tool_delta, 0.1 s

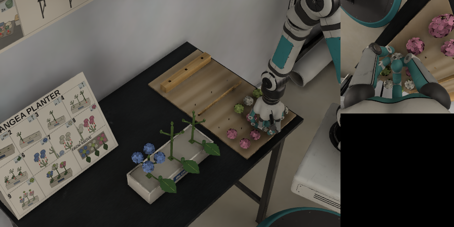R 333 1512 1231, 0 100 0, -58 0 81, 33, tips 0 -24 147, -11 5 125, 16 22 147, 12 -18 99, -24 -8 147. Base. Camera 1545, 0 76 65, 100 0 0

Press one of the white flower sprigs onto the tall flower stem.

R501500500500500500485t500500500i499500500m496497498r499501503l505504498 B500500500
